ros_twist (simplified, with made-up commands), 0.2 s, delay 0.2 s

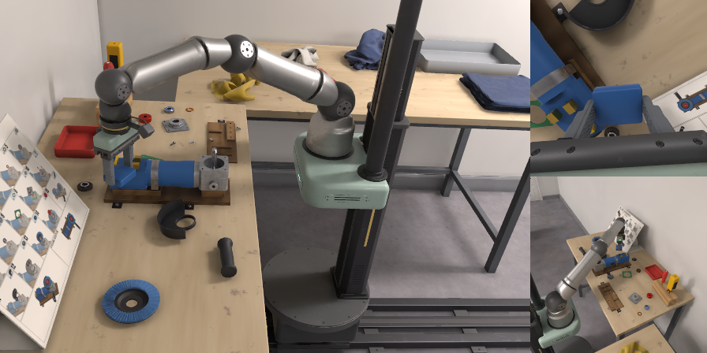R 627 363 113, 1 0 -100, 46 89 0, 61. Camera 418 1464 847, -11 -83 -55, -99 7 8

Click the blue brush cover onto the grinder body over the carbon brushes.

twist: {linear: {x: -0.054, y: -0.163, z: 0.008}, angular: {x: 0.00, y: -0.03, z: 0.84}}
gripper: {position: 0.051}
